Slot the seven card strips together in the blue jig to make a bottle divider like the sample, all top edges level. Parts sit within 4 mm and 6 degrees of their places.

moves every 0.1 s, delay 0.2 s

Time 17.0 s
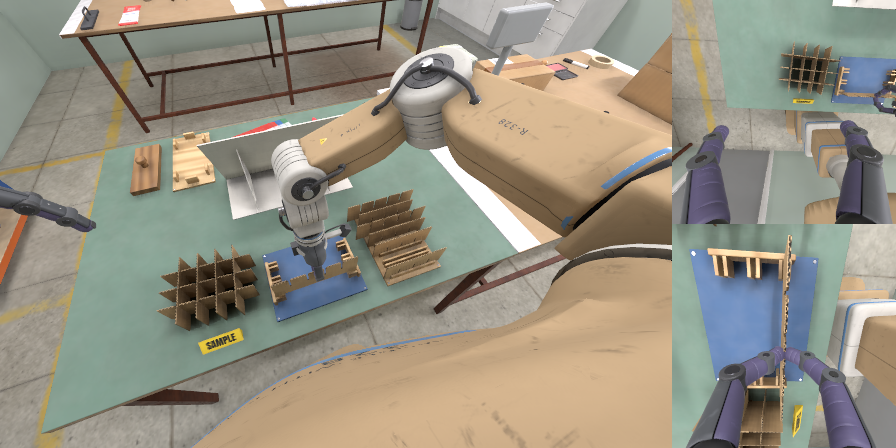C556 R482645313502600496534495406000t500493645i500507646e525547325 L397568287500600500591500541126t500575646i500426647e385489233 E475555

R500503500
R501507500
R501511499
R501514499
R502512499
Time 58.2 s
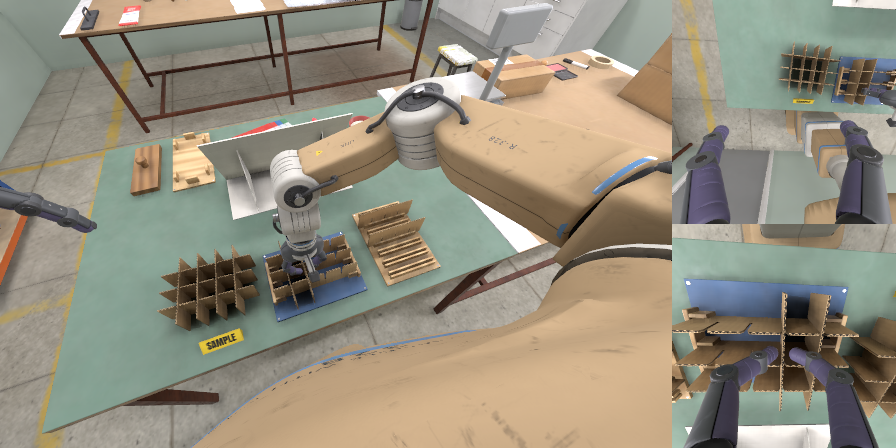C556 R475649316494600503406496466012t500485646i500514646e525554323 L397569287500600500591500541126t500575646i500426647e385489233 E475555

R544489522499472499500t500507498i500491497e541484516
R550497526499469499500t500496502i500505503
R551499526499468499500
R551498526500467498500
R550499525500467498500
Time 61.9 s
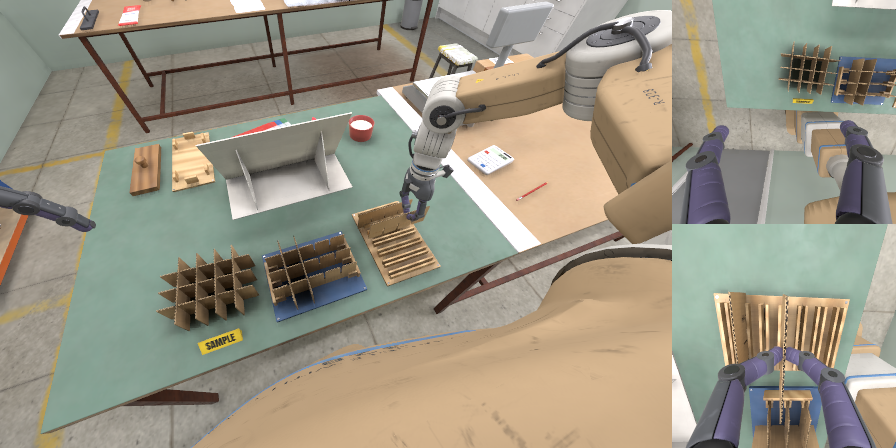C556 R543639351501600497533497406000t500493646i500506646e579539328 L397568287500600500591500541126t500575646i500426647e385489232 E475555

R464489479499529500500e480498506
R460496477499531500500e474502507
R459498476500532501500e474504506
R458499475500533501500
R459499475500532501500
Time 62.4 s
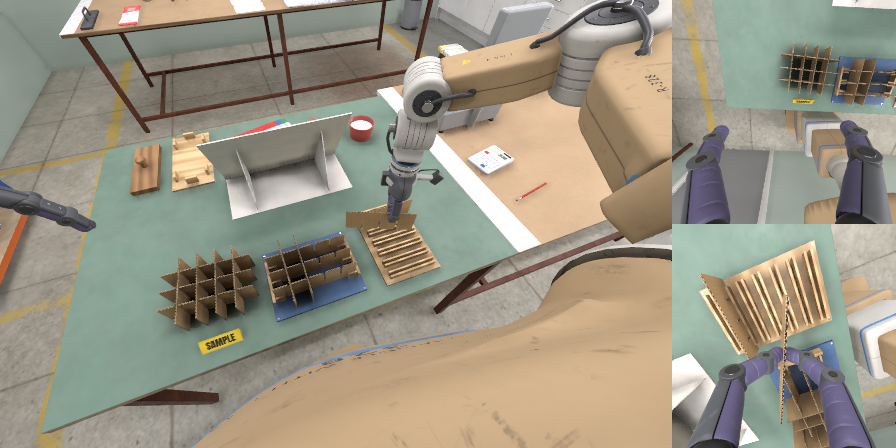C556 R526631342499600496487496401000t500493646i500507646e573536330 L397568287500600500591500541126t500575646i500426647e385489233 E475555

R458499474499533501500
R458499475499533501500
R458498476500533501500
R459498475500532501500e459501498
R462499476500531501500e459497496
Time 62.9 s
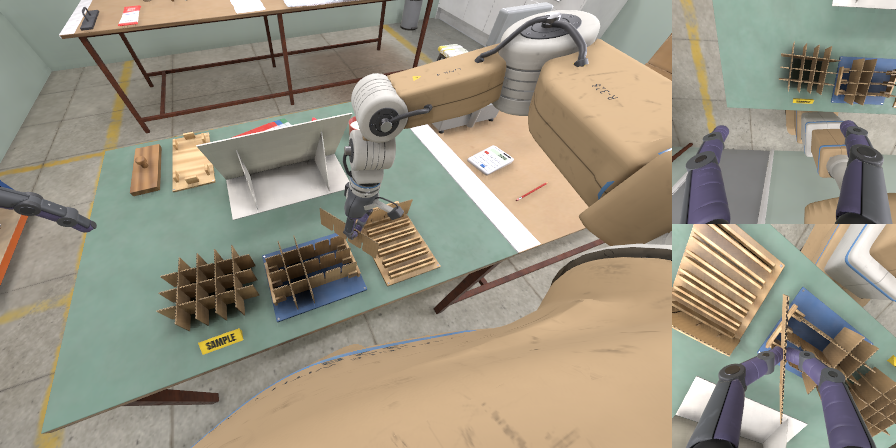C556 R504631330496600497434495425000t500493646i500507646e558540332 L397569287500600500591500541126t500575646i500426647e385489233 E475555

R469500481500529501500
R475502485500523501500
R484505490500513500500
R492505494500505500500
R497504497
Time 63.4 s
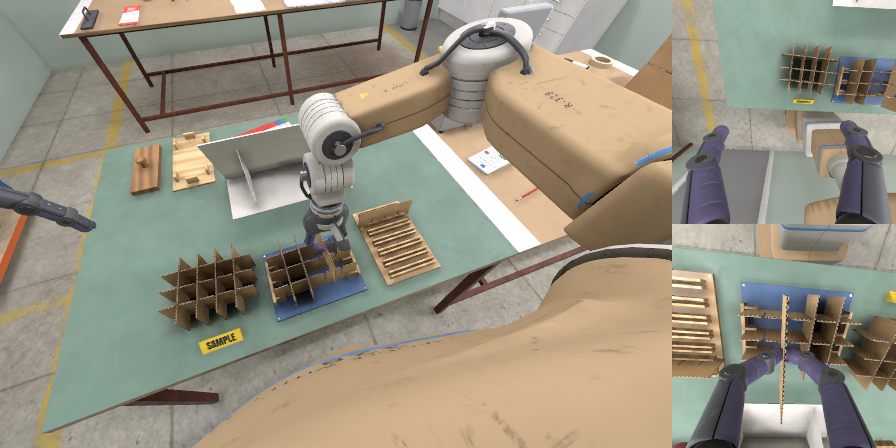C556 R488632321495600500407495463000t500493646i500507646e540541330 L397568287500600500591500541126t500575646i500426647e385489233 E475555

R500502498500500501500
R501501499
hold
hold
hold
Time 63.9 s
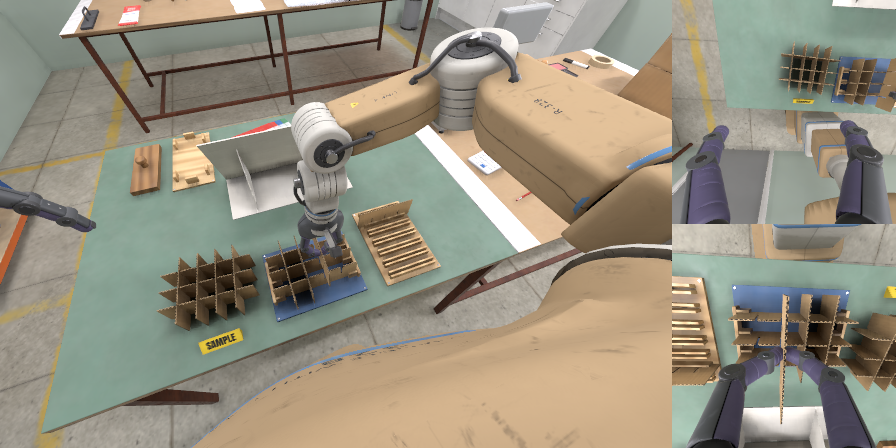C556 R485634320495600500406495467000t500493646i500507646e537543329 L397568287500600500591500541126t500575646i500426647e385489233 E475555

R502501499
R502503498
R502508498
R501512499
R501517499
R501521499
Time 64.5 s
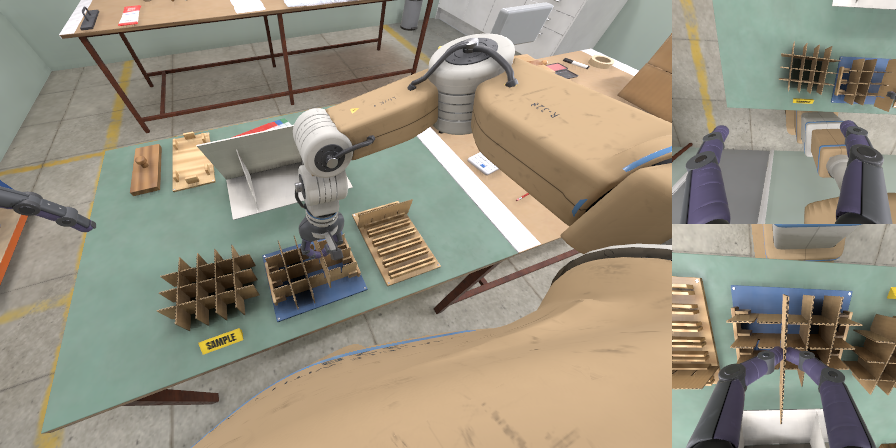C556 R485636319495600500406495467000t500493646i500507646e537545329 L397568287500600500591500541126t500575646i500426647e385489233 E475555

R501524499
R501525499
R501522499
R501517499
R501511500
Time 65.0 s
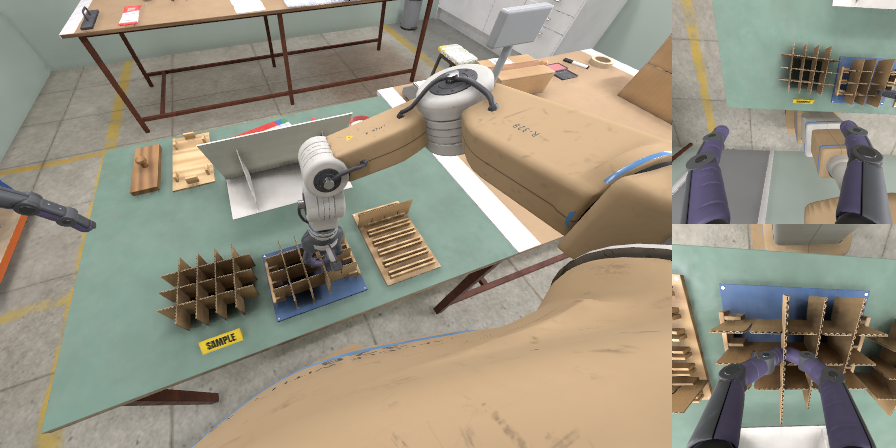C556 R485649319495600500406495467000t500493646i500507646e535553328 L397568287500600500591500541126t500575646i500426647e385489233 E475555

R501506499
R501502499
hold
hold
Rt500507497i500489495
Rt500499500i500499500
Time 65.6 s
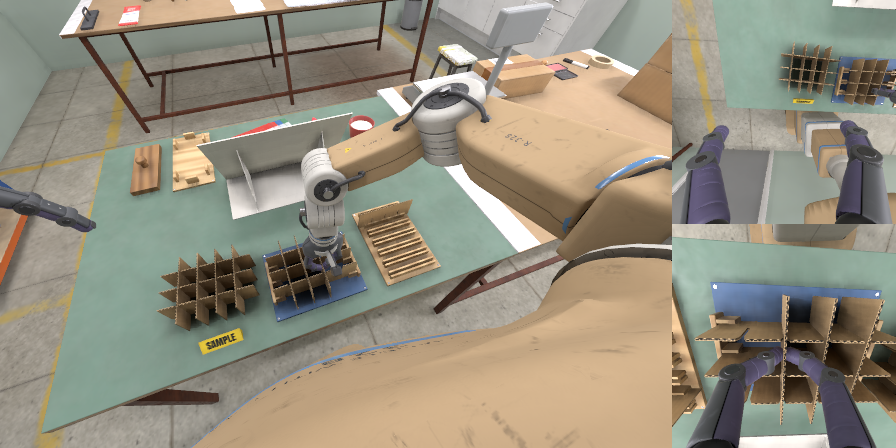C556 R485654320494600500406495467000t500493645i500507646e535556327 L397568287500600500591500541126t500575646i500426647e385489233 E475555

Rt500498500i500502500
Rt500496500i500504500
R501499499t500494500i500506500
Rt500494500i500506500
Rt500497500i500504500
hold
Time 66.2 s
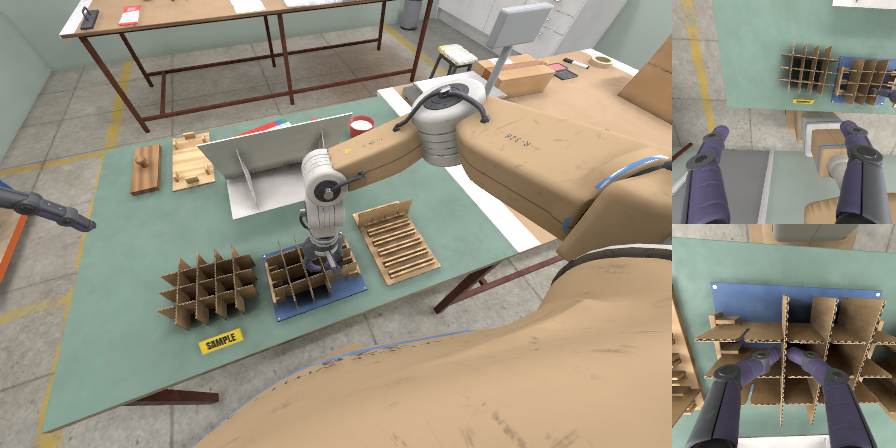C556 R485654319495600500406495467008t500487646i500512647e535557326 L397568287500600500591500541126t500575646i500426647e385489233 E475555

hold
R501497500
R501490500
R501479499e499486503
R506472503500496500500t500502500i500497499e505478506
R515472512500488500500t500506498i500490496
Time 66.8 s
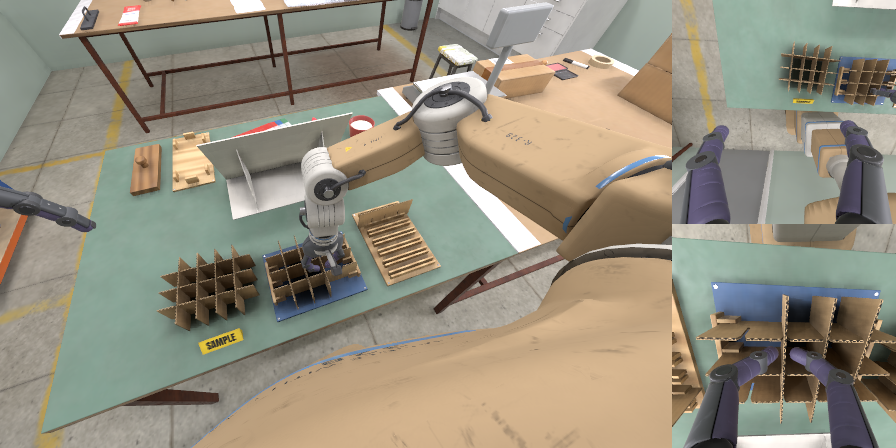C556 R485653319494600500406495467013t500485646i500515647e535556327 L397568287500600500591500541126t500575646i500426647e385489233 E475555

R525478522500479500500t500502499i500495498
R534488531500472499500t500507497i500490496
R538497535500469499500t500497502i500505503
R539499536500467499500i500506503
R538499535500467499500t500496502
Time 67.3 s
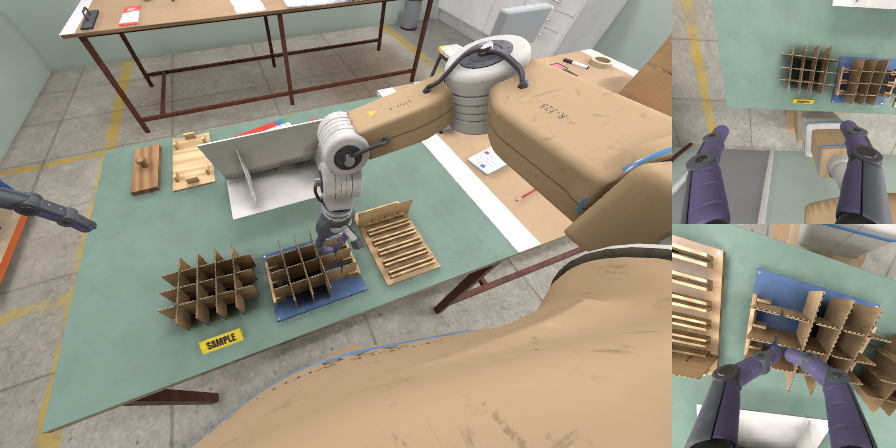C556 R493642326494600499415495448003t500489644i500508644e545545331 L397569287500600500591500541126t500575646i500426647e385489233 E475555

R538498535500467499500
R538498536500466500500e514489502
R537498535501467500500e511490500
R539498536501466499500e510499499
R538499535501467499500e509508500
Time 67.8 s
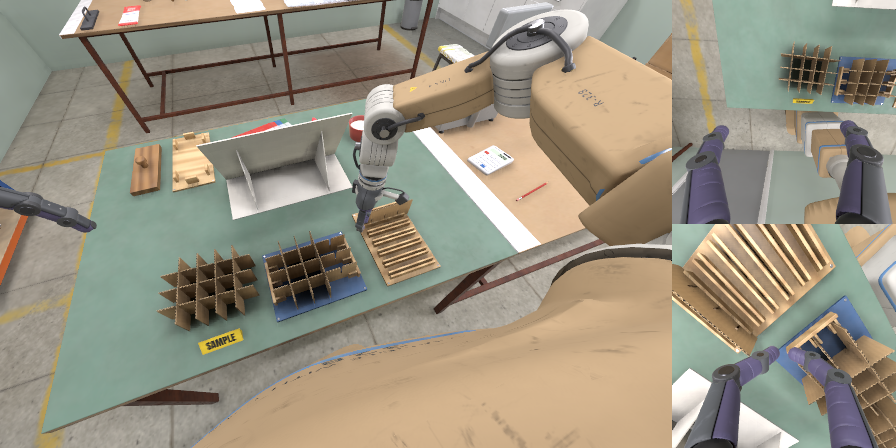C556 R513642345497600496459495409010t500487646i500513646e558540332 L397569287500600500591500541126t500575646i500426647e385489233 E475555

R537500534501467499500e505511500
R533502529501469499500e499512501
R524506521500477499500e493513499
R514512512500487500500
R506512504501496500500
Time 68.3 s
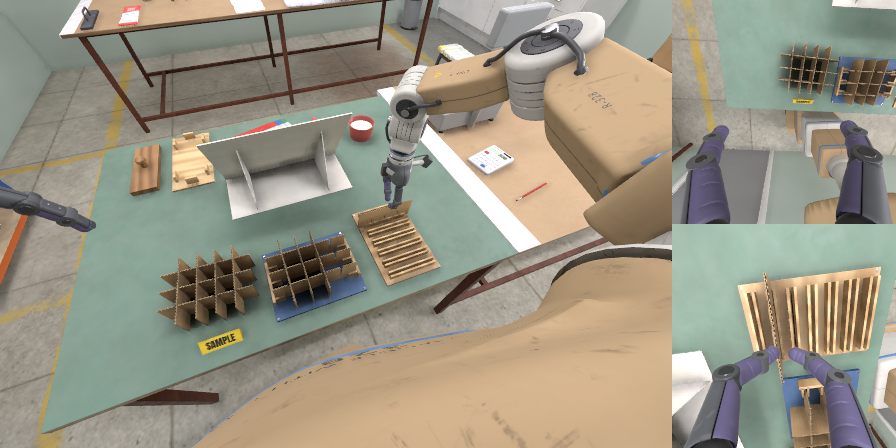C556 R534642365500600496523496403010t500487646i500513646e562542331 L397568287500600500591500541126t500575646i500426647e385489232 E475555

R502507500
R500503499
R500501498
R500500498
hold
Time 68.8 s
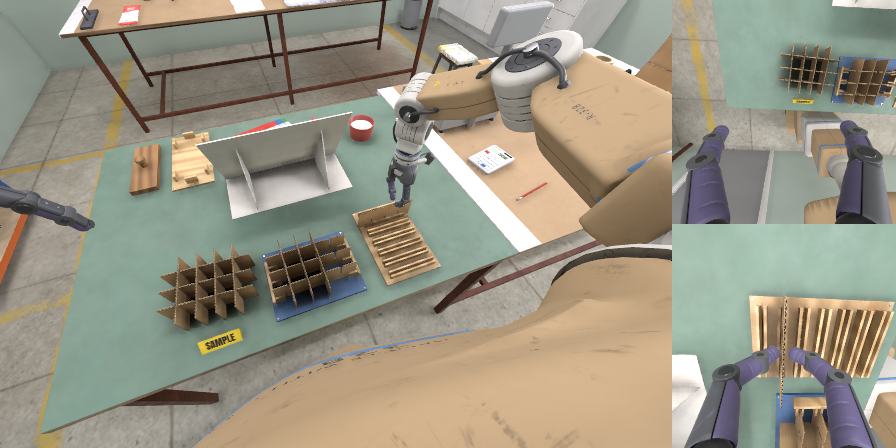C556 R538647369501600496533496406010t500487646i500513646e561546331 L397568286500600500591500541126t500575646i500426647e385489232 E475555

hold
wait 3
R499497497
hold
R499498498
hold
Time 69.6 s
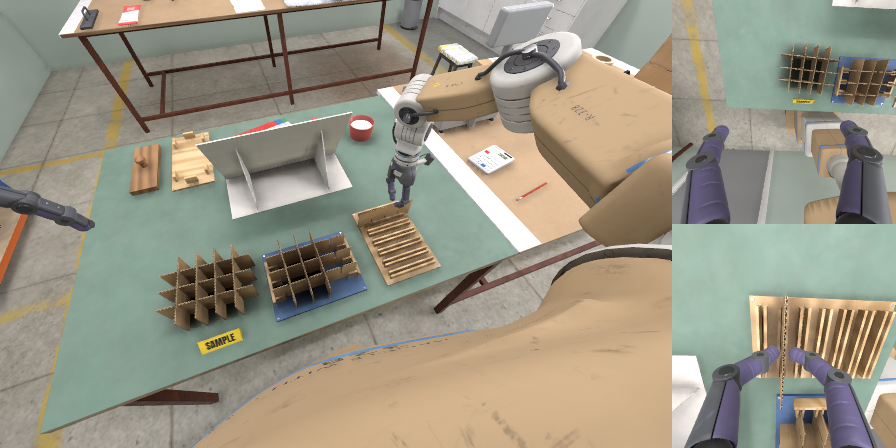C556 R538647369501600496533496406010t500487646i500513646e561546331 L397568287500600500591500541126t500575646i500426647e385489232 E475555

hold
R500502498
R500505498
R500510498
R501512498t500505500i500495500
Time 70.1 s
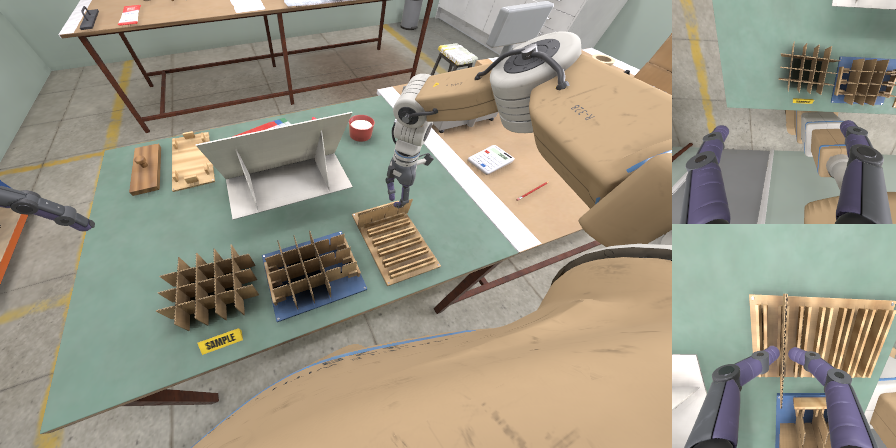C556 R538647368501600496533496406010t500487646i500513646e560546331 L397568287500600500591500541126t500575646i500426647e385489232 E475555

R501510498
R500504499t500505500i500495500
Rt500505500i500495500
R500497498t500503499i500496499
R500487498t500507496i500488494
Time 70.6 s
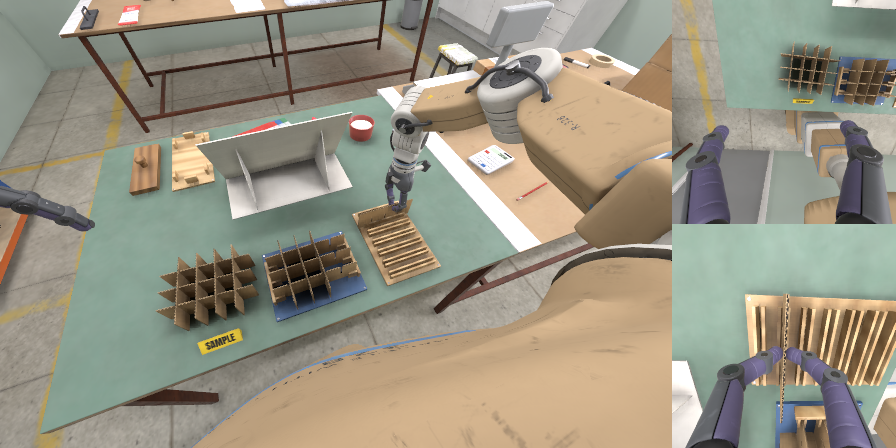C556 R538653368501600496533496406001t500491646i500509647e558550331 L397568287500600500591500541126t500575646i500426647e385489232 E475555

R500474498t500512493i500480489
R499460497t500514492i500478488
R498453494500501500500t500514493
R491458487500509500500
R484470479499519500500
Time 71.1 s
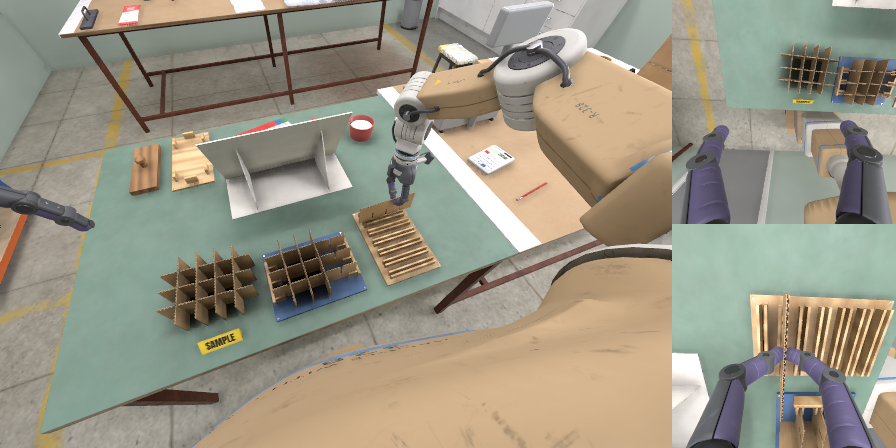C556 R537643368501600496533496406000t500493645i500507646e562543331 L397568286500600500591500541126t500575646i500426647e385489232 E475555

R477483473499526500500
R473493469499530500500
R471498467499532500500
R471499466499533501500
R471498466499533501500e490504501
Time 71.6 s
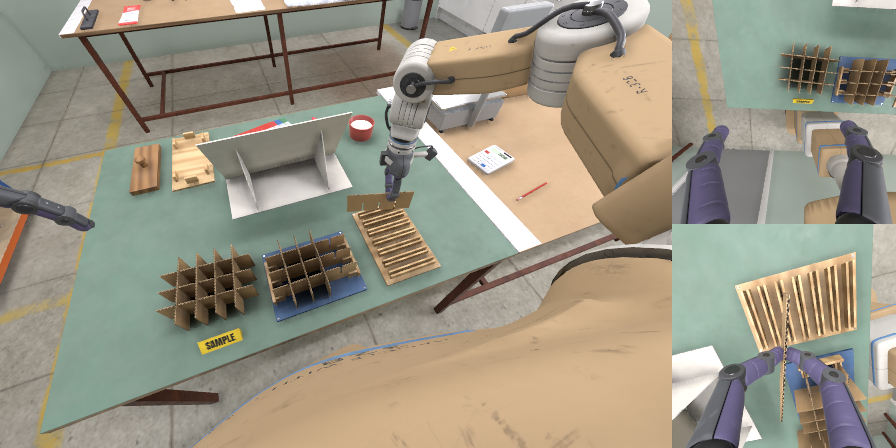C556 R528630358499600497499497400000t500493645i500507646e567537331 L397568287500600500591500541126t500575646i500426647e385489232 E475555

R471498465499532501500e485498502
R470499465499533501500e481501503
R470499466499533501500e481506501
R471499467499532501500e478508501
R472499467500532500500e475501499
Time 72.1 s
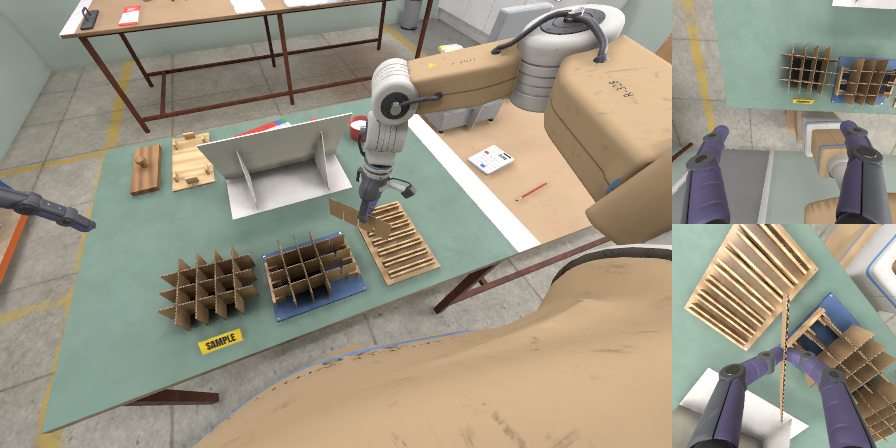C556 R512631341496600498443496418000t500493645i500507646e562539332 L397568287500600500591500541126t500575646i500426647e385489233 E475555

R475500470500531500500e472499499
R480501476500527501500
R487504482499518501500
R491504488499508501500
R496505494
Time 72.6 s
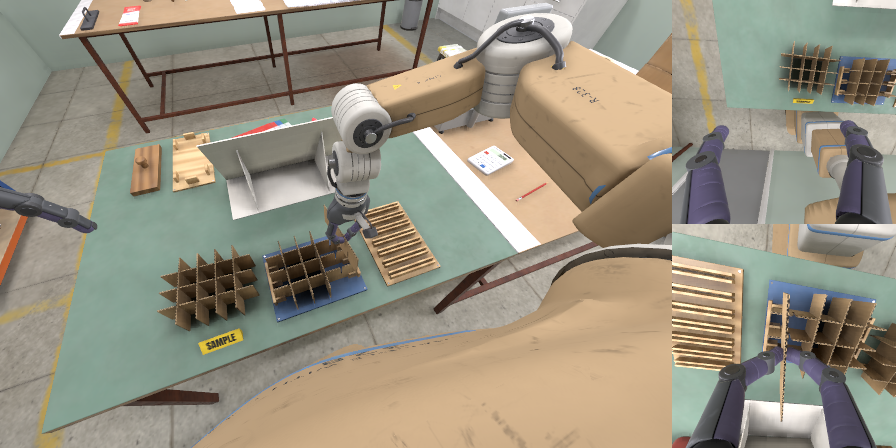C556 R498632326495600500409496460000t500493645i500507646e550541332 L397569287500600500591500541126t500575646i500426647e385489233 E475555

R498503497500501500500
R500501499
R501500499
hold
hold
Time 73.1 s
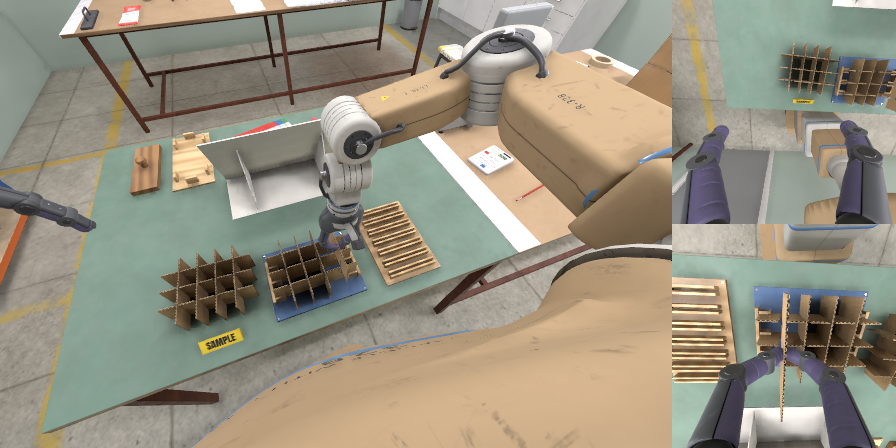C556 R495634323495600500406495467000t500493645i500507646e547543331 L397568287500600500591500541126t500575646i500426647e385489233 E475555

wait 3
R501499500
hold
hold
R501499499
hold
R501499499
R501501499501500501500
R502503499
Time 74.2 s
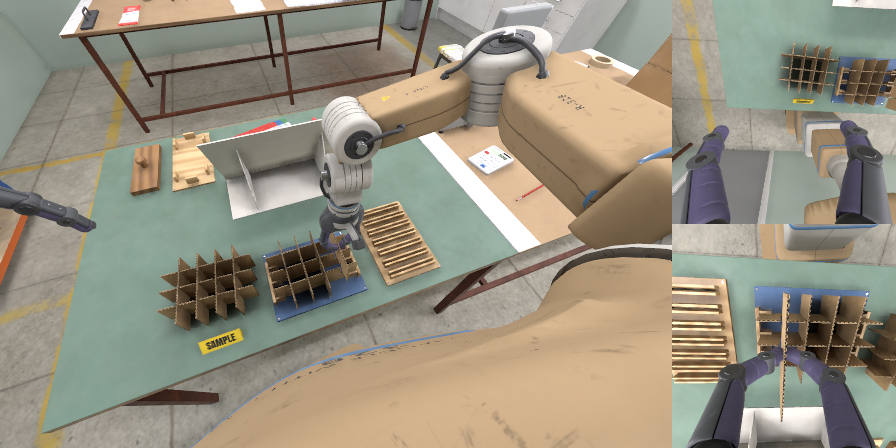C556 R496634323495600500406495467000t500493645i500507646e547543331 L397568287500600500591500541126t500575646i500426647e385489233 E475555

R502507499501500501500
R501511500
R501517500
R501522499
R501524499
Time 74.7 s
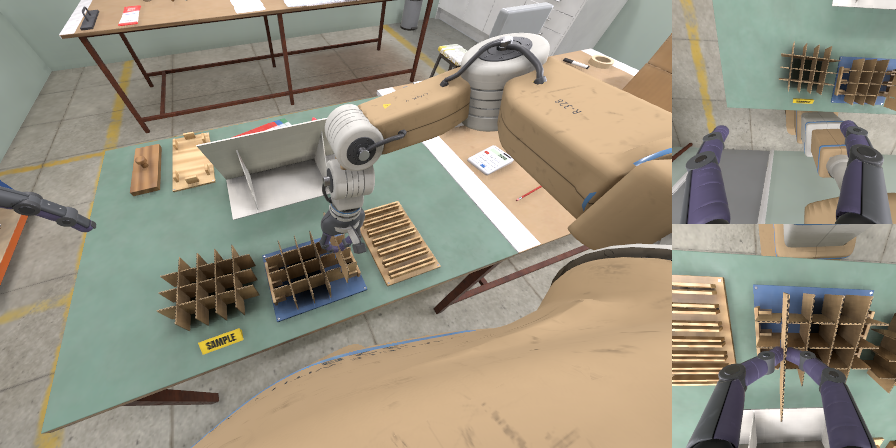C556 R496637323494600501406494467000t500493645i500507646e548546331 L397568287500600500591500541126t500575646i500426647e385489233 E475555

R501525499
R500522498
R500518498
R501511499
R501505500
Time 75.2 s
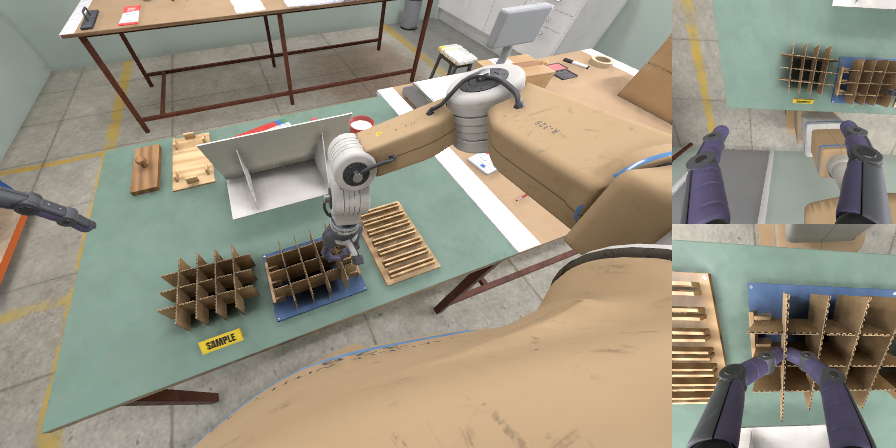C556 R496649324494600501406495467000t500493645i500507646e546554330 L397568287500600500591500541126t500575646i500426647e385489233 E475555

R501501500
R501500499
hold
hold
Rt500507497i500488495
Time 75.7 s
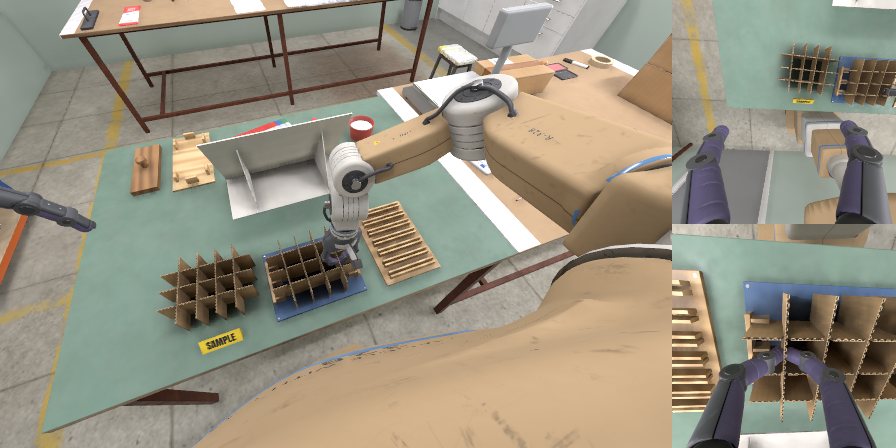C556 R496654324493600501406494467000t500493645i500507646e546556329 L397568287500600500591500541126t500575646i500426647e385489233 E475555

Rt500500501i500499500
Rt500498500i500502500
Rt500496500i500504500
Rt500494499i500506499
Rt500494500i500505500
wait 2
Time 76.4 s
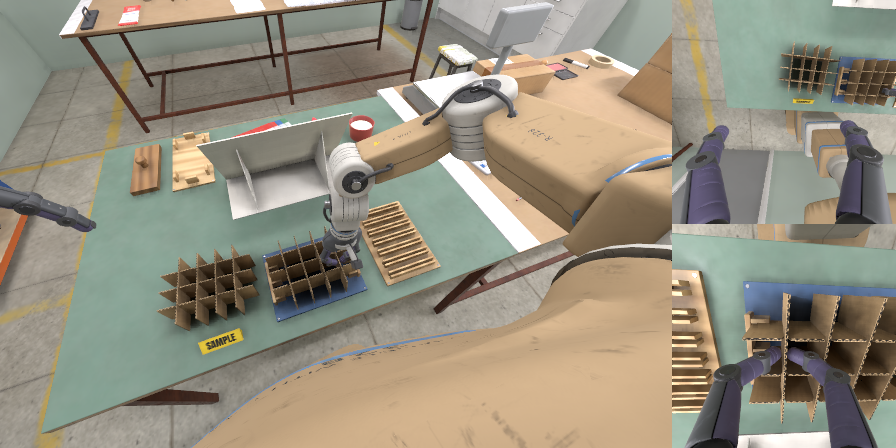C556 R496654324493600501406494467008t500487645i500512646e546557329 L397569287500600500591500541126t500575646i500426647e385489233 E475555

R501498499
R501497499
R501490499
R500480499
R498467496t500487500i500513500e498478504
R495457491t500484500i500516500
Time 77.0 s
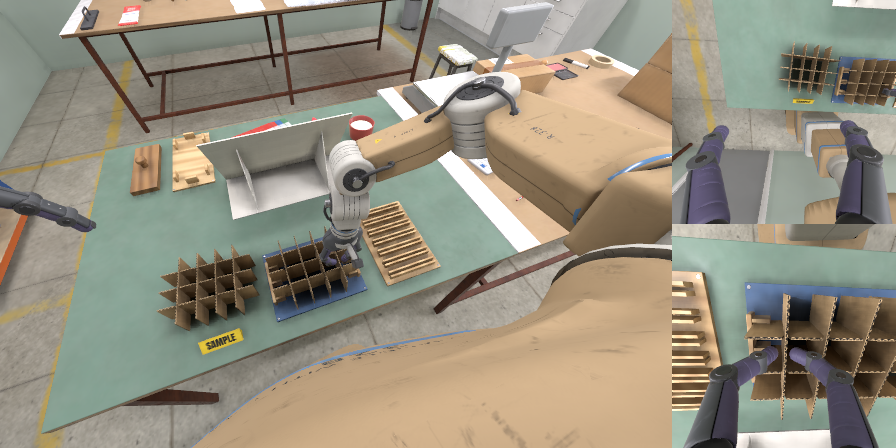C556 R496652323493600501406494467013t500485646i500514646e546556329 L397568287500600500591500541126t500575646i500426647e385489233 E475555

R491454486
R488456481i500507500e482466500
R488463480e480464497 Le502502502
R491474485e484470496
R494483490e489482496
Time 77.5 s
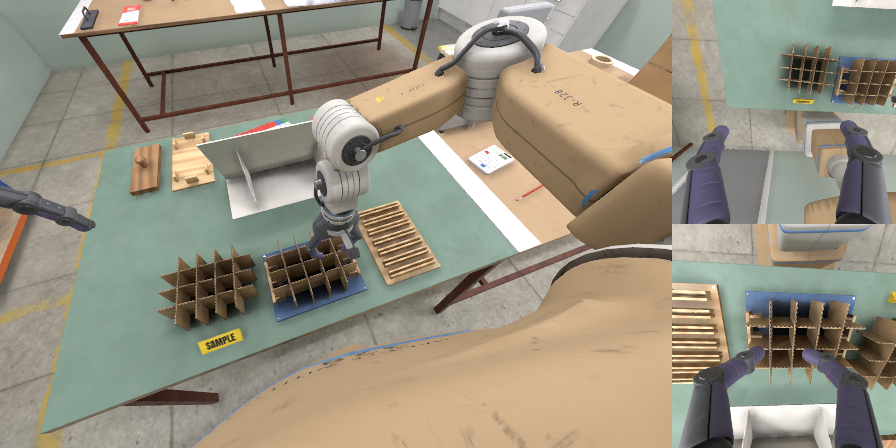C556 R491630317493600502406494467044t500469646i500530646e544541331 L397568287500600500591500541126t500575646i500426647e385489233 E475555

R498491494e495491498
R500495497
hold
R501498499
hold
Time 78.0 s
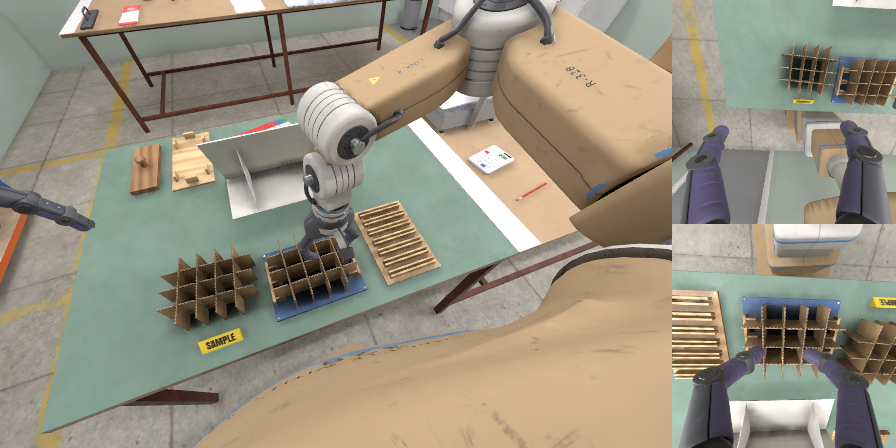C556 R489624314493600501406494467045t500469646i500530646e539532330 L397568287500600500591500541126t500575646i500426647e385489233 E475555

hold
hold
hold
hold
hold
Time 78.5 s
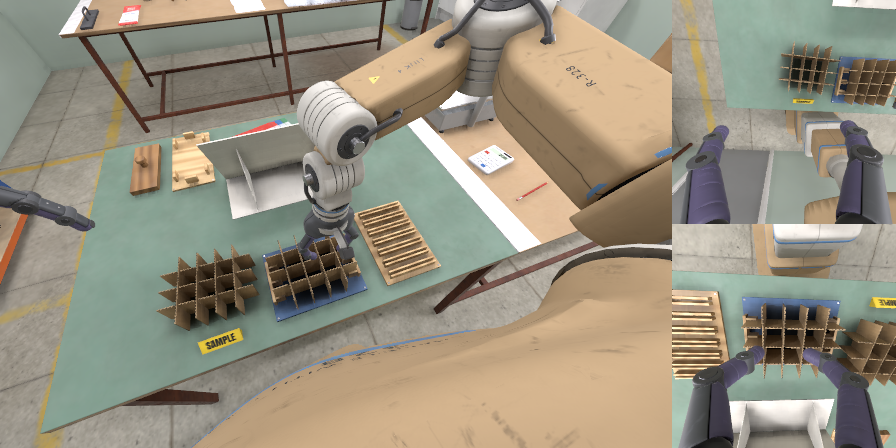C556 R489624314493600501406494467045t500469646i500530646e539532330 L397568287500600500591500541126t500575646i500426647e385489233 E475555

hold
hold
hold
hold
hold
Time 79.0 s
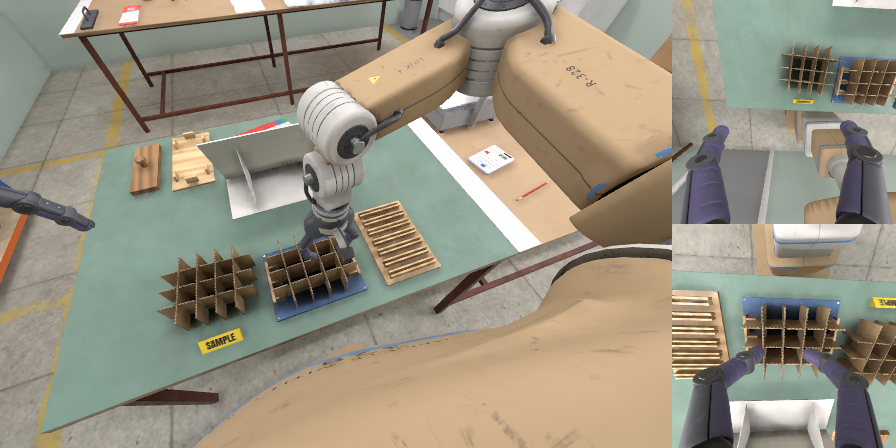C556 R489624314493600501406494467045t500469646i500530646e539532330 L397568287500600500591500541126t500575646i500426647e385489233 E475555

done
